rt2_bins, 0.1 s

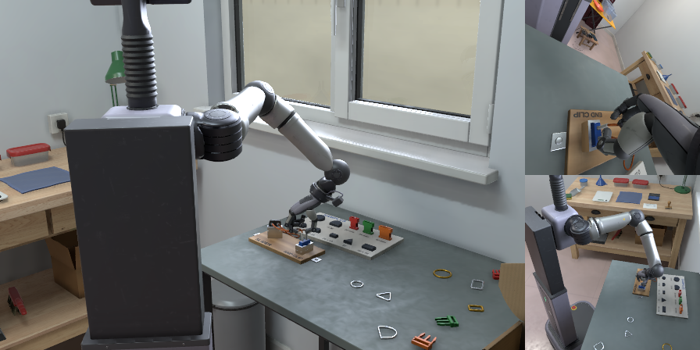R 310 -367 67, 0 0 -100, 9 100 0, 10, tips 14 23 91, 14 55 92, 5 37 62, -8 34 55. Base. Camera -1234 -214 742, 95 -3 -31, -4 -100 -2

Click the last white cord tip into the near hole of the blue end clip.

0 128 128 128 128 128 128 242 128 128 128 128 126 128 128 128 128 128 128 128 128 128 128
